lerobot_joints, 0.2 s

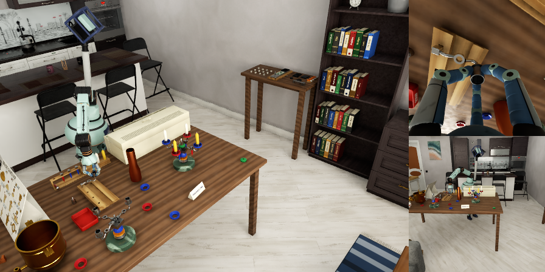R joints 78 57 66 11 55 -120, 102 -632 85, 0 -1 -100, 81 59 0, 20, tips 0 -16 145, 16 8 146, -17 10 146. Torso joints 236. Base. Camera 763 -2174 1230, 3 85 -52, 100 -7 -6
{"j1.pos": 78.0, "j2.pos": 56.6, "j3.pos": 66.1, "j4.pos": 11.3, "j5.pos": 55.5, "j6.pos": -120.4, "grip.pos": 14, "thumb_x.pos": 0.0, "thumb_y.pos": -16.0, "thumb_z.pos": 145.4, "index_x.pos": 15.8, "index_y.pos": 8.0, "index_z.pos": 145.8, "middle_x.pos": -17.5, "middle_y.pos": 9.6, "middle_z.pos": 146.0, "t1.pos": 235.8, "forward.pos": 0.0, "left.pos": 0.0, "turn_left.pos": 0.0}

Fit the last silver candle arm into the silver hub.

{"j1.pos": 78.2, "j2.pos": 54.7, "j3.pos": 66.5, "j4.pos": 11.2, "j5.pos": 56.9, "j6.pos": -121.2, "grip.pos": 3, "thumb_x.pos": 0.0, "thumb_y.pos": 3.8, "thumb_z.pos": 134.5, "index_x.pos": -11.2, "index_y.pos": -5.0, "index_z.pos": 127.8, "middle_x.pos": 10.3, "middle_y.pos": -5.8, "middle_z.pos": 127.5, "t1.pos": 235.9, "forward.pos": 0.0, "left.pos": 0.0, "turn_left.pos": 0.0}
